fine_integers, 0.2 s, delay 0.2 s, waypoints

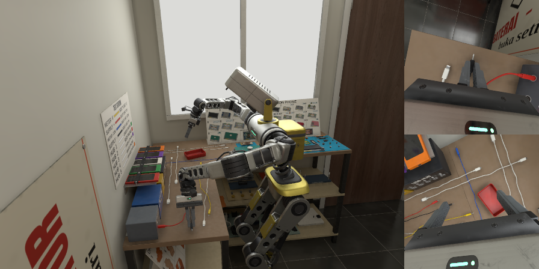R 443 -370 206, 43 -6 -90, -15 -99 0, 110. L 462 297 30, -1 48 -88, 100 1 0, 9. Base. Camera 448 1152 740, -6 -94 -34, -99 8 -6
44319,-37046,20619,30254,-2342,6839,11000,46240,29655,3030,-19304,-19524,-4896,859,0,0,0

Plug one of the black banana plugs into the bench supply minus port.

44293,-37051,20641,30296,-2274,6729,11000,46956,29172,7593,-21370,-17697,-5405,0,-29,-1,0
